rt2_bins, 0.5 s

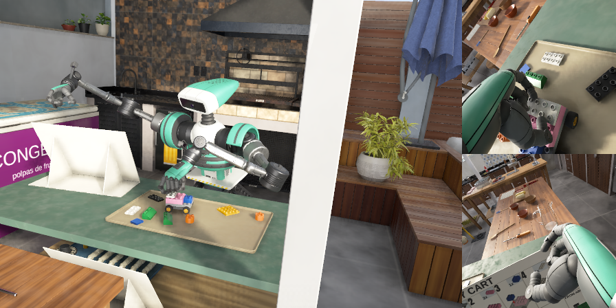R 580 -421 338, 20 80 -57, 97 -25 -1, 22, tips 16 21 106, 17 73 107, 6 44 74, -10 40 66, -22 39 59. L 531 158 61, 0 -1 -100, -97 26 -1, 20, tips 17 -23 105, 17 -71 106, 6 -45 63, -10 -42 56, -22 -42 52. Base. Camera 1514 989 568, -83 -49 -25, -52 85 7

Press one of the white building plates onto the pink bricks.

0 128 128 128 128 128 128 194 128 128 128 128 128 128 128 128 128 128 128 128 128 128 128 130 128 134 128 128 128 195 127 129 129 127 126 129 128 128 134 128 129 132 129 129 131 128 128 128
